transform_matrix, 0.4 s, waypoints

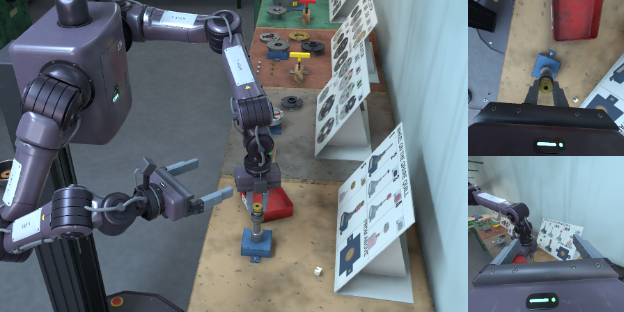R 409 -289 407, 71 70 -8, 71 -71 1, 110. L 485 -57 146, 0 0 -100, 96 29 0, 26. Base. Camera 587 -1157 1082, -12 81 -57, 99 13 -1
right matrix: 0.050 0.707 0.705 0.409 0.058 -0.707 0.705 -0.289 0.997 0.005 -0.076 0.407; gripper: 0.110
left matrix: -0.295 0.956 0.000 0.485 0.956 0.295 0.001 -0.057 0.001 0.000 -1.000 0.146; gripper: 0.026
base: 0.000 0.000 0.000

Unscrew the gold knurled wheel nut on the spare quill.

right matrix: 0.049 0.707 0.705 0.409 0.059 -0.707 0.705 -0.290 0.997 0.007 -0.076 0.407
left matrix: -0.930 0.367 -0.003 0.486 0.367 0.930 0.002 -0.058 0.003 0.001 -1.000 0.146; gripper: 0.000
